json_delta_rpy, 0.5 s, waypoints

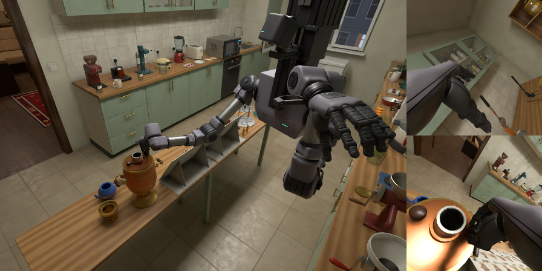R 594 -433 332, 1 1 -100, -2 -100 -1, 19, tips 15 31 123, 22 65 125, 5 64 124, -11 40 62, -27 37 57. L 511 433 867, 27 67 -69, -50 -51 -70, 96, tips 15 12 123, 26 -105 124, 5 -106 125, -16 -106 122, -40 -102 103. Base. Camera 923 541 1117, -50 -67 -55, -81 58 4

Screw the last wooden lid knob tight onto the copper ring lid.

{"right": {"position": {"x": 1.6, "y": -1.2, "z": 2.0}, "rotation": {"roll": -0.6, "pitch": 0.5, "yaw": -29.8}, "thumb": {"thumb_x": 0.3, "thumb_y": -0.4, "thumb_z": 0.3}, "index": {"index_x": 0.0, "index_y": 0.9, "index_z": 0.0}, "middle": {"middle_x": 0.0, "middle_y": 0.4, "middle_z": -0.6}, "ring": {"ring_x": 0.0, "ring_y": 0.0, "ring_z": -0.2}, "little": {"little_x": 0.1, "little_y": 0.0, "little_z": -0.1}}, "left": {"position": {"x": 0.1, "y": 0.0, "z": 0.1}, "rotation": {"roll": -0.1, "pitch": 0.0, "yaw": 0.0}}, "base": {"forward": 0.0, "left": 0.1, "turn_left": 0.0}}
